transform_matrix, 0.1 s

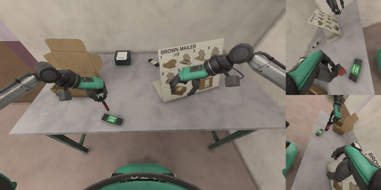R 419 -168 969, 0 1 -100, 34 94 1, 48, tips 15 15 124, 23 78 125, 7 78 125, -10 40 66, -22 39 59. L 421 194 920, 0 0 -100, -57 82 0, 2, tips 16 -34 124, 16 -57 125, 7 -45 63, -10 -43 56, -22 -42 50. Base. Head 0 46. Camera 120 0 1321, 63 0 -78, 0 -100 0
right matrix: -0.939 0.343 -0.001 0.419 0.343 0.939 0.008 -0.168 0.003 0.007 -1.000 0.969; gripper: 0.048; thumb: 0.015 0.015 0.124; index: 0.023 0.078 0.125; middle: 0.007 0.078 0.125; ring: -0.010 0.040 0.066; little: -0.022 0.039 0.059
left matrix: -0.822 -0.570 -0.001 0.421 -0.570 0.822 0.001 0.194 0.000 0.001 -1.000 0.920; gripper: 0.002; thumb: 0.016 -0.034 0.124; index: 0.016 -0.057 0.125; middle: 0.007 -0.045 0.063; ring: -0.010 -0.043 0.056; little: -0.022 -0.042 0.050
base: 0.000 0.000 0.000
head: 0.000 0.800

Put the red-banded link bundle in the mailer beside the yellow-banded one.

right matrix: -0.939 0.343 -0.001 0.420 0.343 0.939 0.006 -0.168 0.004 0.005 -1.000 0.969; gripper: 0.049; ring: -0.010 0.039 0.066; little: -0.021 0.039 0.059
left matrix: -0.822 -0.570 -0.001 0.422 -0.570 0.822 -0.001 0.194 0.002 0.000 -1.000 0.920; gripper: 0.000; thumb: 0.017 -0.051 0.118; index: 0.019 -0.041 0.118; ring: -0.010 -0.043 0.055
base: 0.005 0.050 0.000
